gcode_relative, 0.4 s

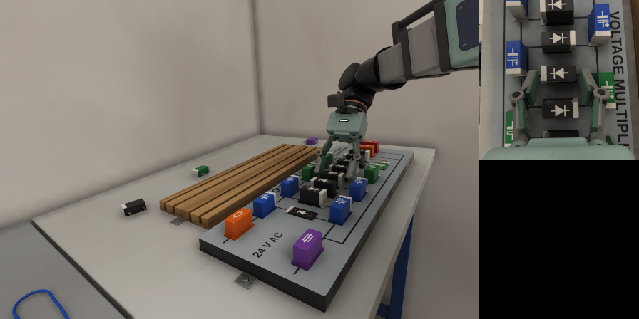R 474 -195 46, 0 64 -77, 100 0 0, 55. Base. Camera 279 335 256, 63 -72 -30, -77 -63 -9

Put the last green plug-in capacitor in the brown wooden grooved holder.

G91 G1 X0.0 Y0.1 Z7.2 A0.0 B0.0 C0.0 S53.9
